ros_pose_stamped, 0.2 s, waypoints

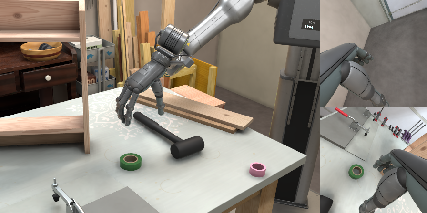R 659 -537 133, -1 2 -100, 75 -66 -2, 106, tips 18 -6 148, 25 118 149, 5 118 149, -15 119 145, -33 117 126. L 689 495 222, 0 0 -100, -100 0 0, 114, tips 18 13 147, 25 -124 148, 5 -124 149, -15 -125 145, -33 -123 122. Camera 1721 -225 675, -88 -22 -42, -26 96 4
right_pose: {position: {x: 0.6586, y: -0.5367, z: 0.1332}, orientation: {x: -0.910, y: -0.414, z: 0.000, w: 0.009}}
right_gripper: {position: 0.1062}
right_thumb: {thumb_x: 0.0177, thumb_y: -0.0062, thumb_z: 0.1483}
right_index: {index_x: 0.0250, index_y: 0.1177, index_z: 0.1490}
right_middle: {middle_x: 0.0048, middle_y: 0.1178, middle_z: 0.1491}
right_ring: {ring_x: -0.0149, ring_y: 0.1187, ring_z: 0.1447}
right_little: {little_x: -0.0328, little_y: 0.1166, little_z: 0.1257}
left_pose: {position: {x: 0.6889, y: 0.4950, z: 0.2222}, orientation: {x: 0.707, y: -0.707, z: -0.001, w: 0.000}}
left_gripper: {position: 0.1142}
left_thumb: {thumb_x: 0.0179, thumb_y: 0.0126, thumb_z: 0.1470}
left_index: {index_x: 0.0251, index_y: -0.1241, index_z: 0.1484}
left_middle: {middle_x: 0.0048, middle_y: -0.1245, middle_z: 0.1491}
left_ring: {ring_x: -0.0149, ring_y: -0.1253, ring_z: 0.1446}
left_little: {little_x: -0.0334, little_y: -0.1229, little_z: 0.1224}

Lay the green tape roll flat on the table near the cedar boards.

right_pose: {position: {x: 0.7082, y: -0.5462, z: 0.0901}, orientation: {x: -0.951, y: -0.309, z: 0.001, w: -0.001}}
right_gripper: {position: 0.1063}
right_thumb: {thumb_x: 0.0179, thumb_y: -0.0064, thumb_z: 0.1482}
right_index: {index_x: 0.0249, index_y: 0.1174, index_z: 0.1496}
right_middle: {middle_x: 0.0047, middle_y: 0.1185, middle_z: 0.1491}
right_ring: {ring_x: -0.0149, ring_y: 0.1190, ring_z: 0.1447}
right_little: {little_x: -0.0324, little_y: 0.1184, little_z: 0.1247}
left_pose: {position: {x: 0.6888, y: 0.4950, z: 0.2221}, orientation: {x: 0.707, y: -0.707, z: -0.001, w: 0.000}}
